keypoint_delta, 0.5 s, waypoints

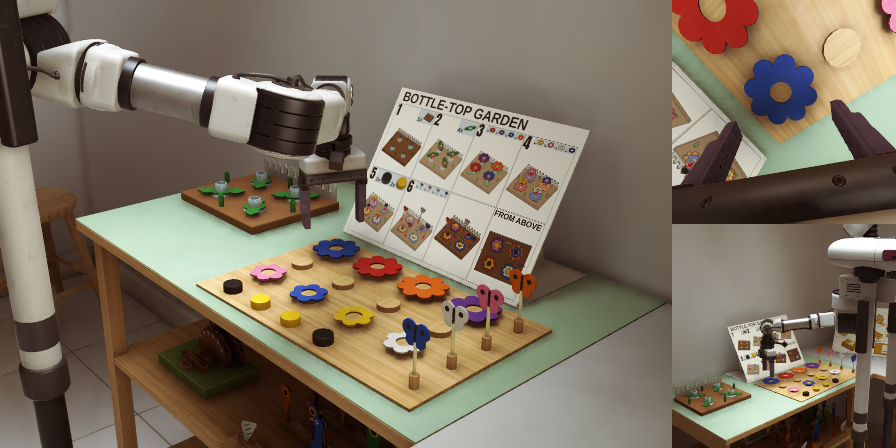R -5 531 1376, 1 100 0, -95 1 -31, 89. Base. Camera 601, 0 37 93, 100 0 0

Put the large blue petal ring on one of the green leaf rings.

R506520487499500501500500500 B500500500
